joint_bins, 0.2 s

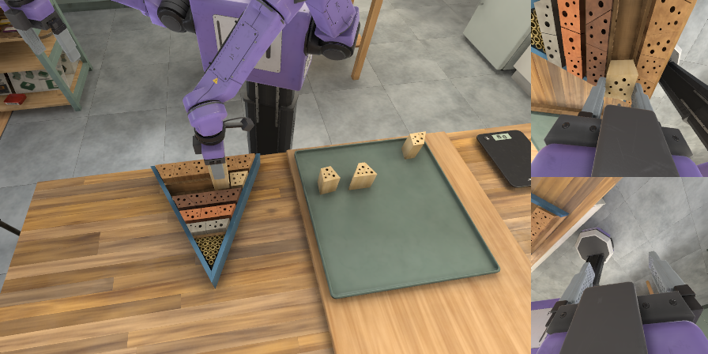R joints 162 77 51 105 2 -159 97, 388 -413 352, 0 0 -100, 0 -100 0, 94. L joints 148 -11 28 98 7 -58 -14, 466 26 146, 0 0 -100, -90 -43 0, 45. Torso joints 838. Base. Camera 875 287 787, -53 -17 -83, -30 95 0

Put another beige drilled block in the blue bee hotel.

129 128 128 128 128 128 128 255 123 129 129 128 121 133 130 95 128 128 128 128
